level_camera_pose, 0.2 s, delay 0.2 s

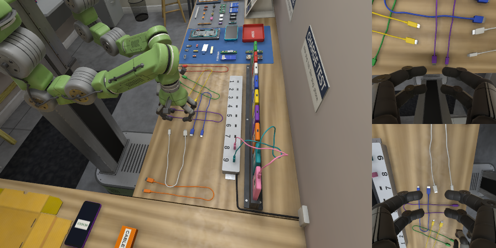R -109 598 504, 0 100 0, -98 0 17, 36, tips 18 -26 131, 18 26 130, -18 26 130, -18 -26 130. L -168 648 687, -6 100 -4, -19 -5 -98, 25, tips 18 21 131, 18 -20 130, -18 -20 130, -18 20 131. Base. Camera 756, -11 78 61, 99 14 0
R473649376500600500402500517036t500500500i500500500m500500500r500500500 L458662422494600496481495402025t500500500i500500500m500500500r500500500 B500500500

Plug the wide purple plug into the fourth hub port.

R473650376500600500402500517036i500500501m500500501 L458665421494600496481495402025t500499500
